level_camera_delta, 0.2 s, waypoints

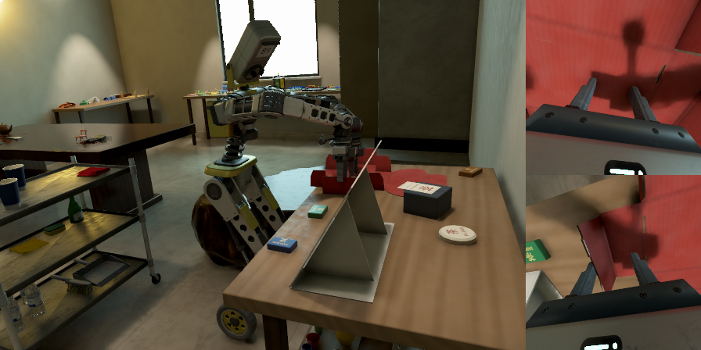R 262 468 1411, -4 99 -11, 40 11 91, 60. L 349 522 1616, 1 100 0, 42 0 91, 60. Base. Camera 537, -2 30 96, 100 8 0

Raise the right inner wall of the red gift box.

R511503524499500500499 L496509499500500501501
